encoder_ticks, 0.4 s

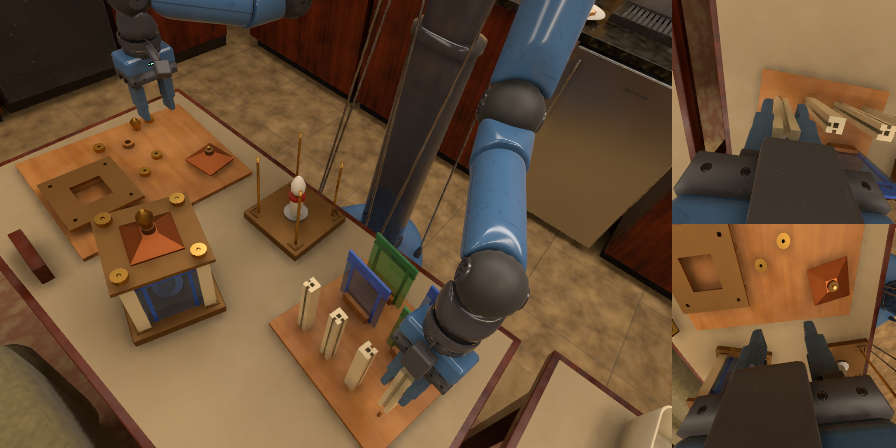R joints 10 12 94 0 -106 80, 499 -293 222, 0 0 -100, -100 1 0, 45. L joints 23 20 73 10 -78 -33, 589 389 179, 31 -5 -95, -17 -99 0, 26. Torso joints 836. Base. Camera 847 386 765, -55 -33 -77, -64 75 13
2167,2185,3118,2047,838,2961,45,2308,2275,2880,2160,1162,1668,26,836,0,0,2048

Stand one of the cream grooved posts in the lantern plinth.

2168,2184,3120,2047,838,2960,45,2297,2221,3107,2155,995,1715,0,836,0,0,2048
